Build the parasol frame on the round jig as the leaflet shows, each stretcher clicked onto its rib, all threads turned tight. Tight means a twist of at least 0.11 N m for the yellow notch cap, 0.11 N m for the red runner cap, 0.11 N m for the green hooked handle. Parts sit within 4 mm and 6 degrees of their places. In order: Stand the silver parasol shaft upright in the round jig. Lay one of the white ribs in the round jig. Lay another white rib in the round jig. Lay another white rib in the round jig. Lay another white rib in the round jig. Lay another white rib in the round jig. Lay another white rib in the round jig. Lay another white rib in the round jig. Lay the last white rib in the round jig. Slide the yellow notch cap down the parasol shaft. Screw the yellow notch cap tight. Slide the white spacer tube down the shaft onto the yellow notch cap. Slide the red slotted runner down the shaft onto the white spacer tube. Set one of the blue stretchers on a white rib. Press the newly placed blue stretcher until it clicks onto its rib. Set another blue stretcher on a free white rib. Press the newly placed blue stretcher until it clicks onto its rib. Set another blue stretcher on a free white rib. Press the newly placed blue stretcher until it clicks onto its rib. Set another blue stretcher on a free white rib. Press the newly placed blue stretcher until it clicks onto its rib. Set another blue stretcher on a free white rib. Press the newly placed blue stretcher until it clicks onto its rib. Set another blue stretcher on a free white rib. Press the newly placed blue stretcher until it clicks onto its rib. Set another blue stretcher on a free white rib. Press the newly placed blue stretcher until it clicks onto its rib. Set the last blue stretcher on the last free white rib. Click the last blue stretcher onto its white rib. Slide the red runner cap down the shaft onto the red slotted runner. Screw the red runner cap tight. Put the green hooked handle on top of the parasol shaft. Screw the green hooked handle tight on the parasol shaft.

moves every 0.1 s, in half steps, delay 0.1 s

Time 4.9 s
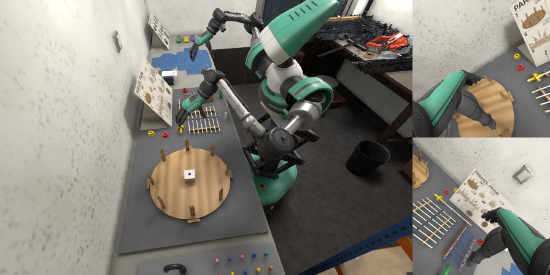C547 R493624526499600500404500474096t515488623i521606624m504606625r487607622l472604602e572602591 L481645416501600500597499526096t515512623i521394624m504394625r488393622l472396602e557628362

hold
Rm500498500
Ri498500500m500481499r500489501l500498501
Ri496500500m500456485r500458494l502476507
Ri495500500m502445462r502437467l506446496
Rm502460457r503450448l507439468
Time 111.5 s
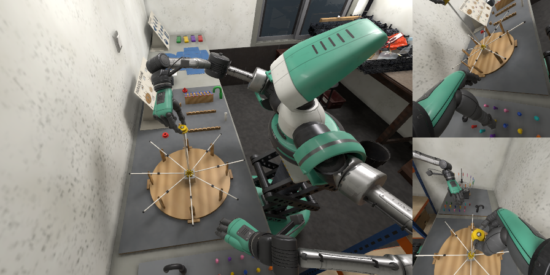C547 R477617374541591490477499403014t515526624i515565625m507544563r490542556l478541551e510606462 L523664297500600500568500427096t515512623i521394624m504394625r488393622l472396602e620610273

R500576496500470500500e487532477
R500578496500464500500e488536468
R501584497500462500500e488540464
R501578497500462500500
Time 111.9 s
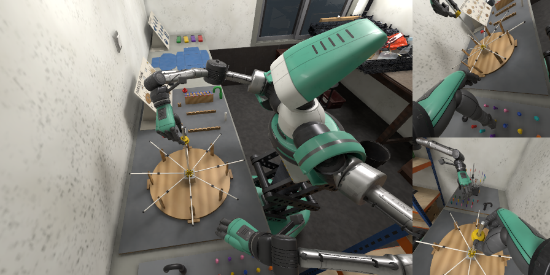C547 R476633373542591498498499400014t515526624i515565625m507544563r490542556l478541551e507614458 L523665297500600500568500427096t515512623i521394624m504394625r488393622l472396602e620610273

R501578497500462500500
R501578497500462500500
R500578496500462500500
R502578495500462500500
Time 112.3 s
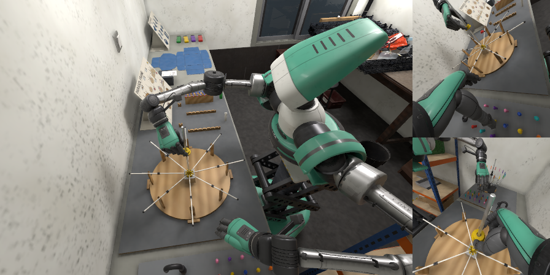C547 R476650373541591510526499403014t515526624i515565625m507544563r490542556l478541551e506622448 L523664297500600500568500427096t515512623i521394624m504394625r488393622l472396602e620610273

R503578497501462502500
R504574499501466502500
R501564497501474502500
R499554498500484500500
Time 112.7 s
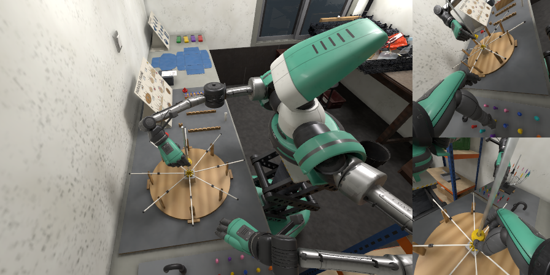C547 R476667373537591520551499414014t515526624i515565625m507544563r490542556l478541551e507629435 L523664297500600500568500427096t515512623i521394624m504394625r488393622l472396602e620610273

R500542500500492500500
R501534502
R500524500
R500516500
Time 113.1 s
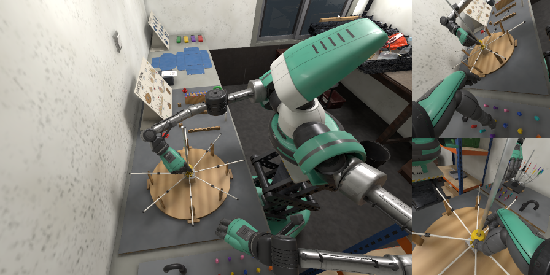C547 R476676373535591523557499418014t515526624i515565625m507544563r490542556l478541551e509633428 L523664297500600500568500427096t515512623i521394624m504394625r488393622l472396602e620610273

R500508500
hold
hold
hold
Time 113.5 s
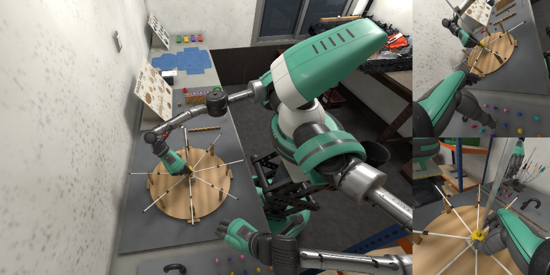C547 R476679373535591523557499418014t515526624i515565625m507544563r490542556l478541551e509634428 L523664297500600500568500427096t515512623i521394624m504394625r488393622l472396602e620610273

R500502500
R501506502
R503508501
R503508501e498496505
R500510500e500496500
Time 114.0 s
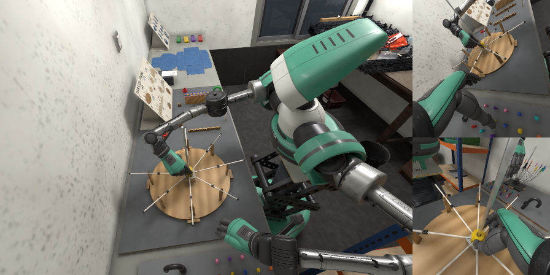C547 R476680373535591523557499418014t515526624i515565625m507544563r490542556l478541551e509634429 L523664297500600500568500427096t515512623i521394624m504394625r488393622l472396602e620610273

R500508500e499500498
R502508499e502504499
R500504500501502502500e498504507
R499502503501520502500e488506547
